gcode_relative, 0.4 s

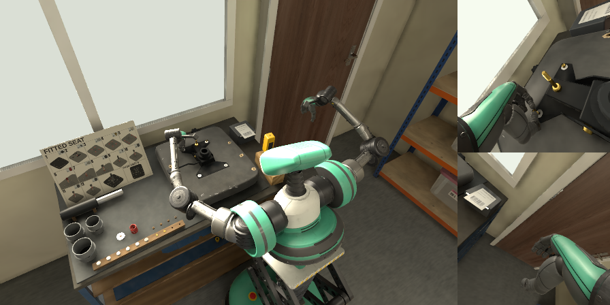R 490 -430 1015, -2 -14 -99, 99 -14 0, 62, tips 15 9 124, 21 85 126, 4 86 125, -12 86 122, -28 87 110. L 755 181 858, 4 -1 -100, -84 54 -4, 0, tips 17 -34 106, 19 -56 108, 7 -44 69, -10 -40 62, -22 -40 56. Base. Camera -296 559 1914, 60 -38 -71, -52 -85 2

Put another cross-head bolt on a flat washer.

T1 G91 G1 X0.0 Y0.0 Z0.0 A0.0 B0.0 C0.0 S62.1
T2 G91 G1 X0.1 Y-0.8 Z-3.3 A-1.9 B-3.1 C0.1 S0.0
